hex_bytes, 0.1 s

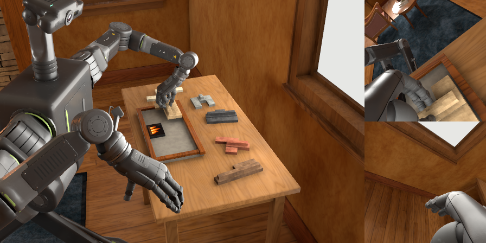R -94 614 645, 0 100 -1, 99 0 -16, 96, tips 15 -12 123, 21 106 124, 4 106 125, -13 107 122, -28 104 102. L -103 844 1465, 2 100 1, 97 -2 24, 11, tips 15 -35 124, 23 -60 125, 6 -60 124, -10 -43 56, -22 -42 51. Base. Camera 910, -2 54 84, 100 4 0

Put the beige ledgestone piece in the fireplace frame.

8008008008008008000008008008008008008008008008008008008008008008008007FE819800800800FFF800800800800800800800800800800800800800800800800800800
